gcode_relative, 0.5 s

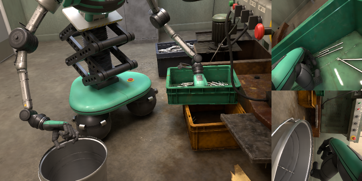R 450 -462 298, 79 -13 -60, 29 94 17, 13, tips 17 28 107, 17 67 108, 6 43 74, -10 40 66, -21 39 60. L 455 338 186, 0 0 -100, -77 64 0, 4, tips 18 -33 106, 18 -61 107, 6 -43 75, -10 -40 66, -22 -39 59. Camera 1310 -720 952, -72 52 -46, 62 77 -10

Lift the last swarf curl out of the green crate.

T1 G91 G1 X0.0 Y0.0 Z0.0 A0.0 B0.0 C0.0 S13.0
T2 G91 G1 X0.1 Y-0.2 Z-11.6 A0.0 B0.0 C-0.5 S4.5
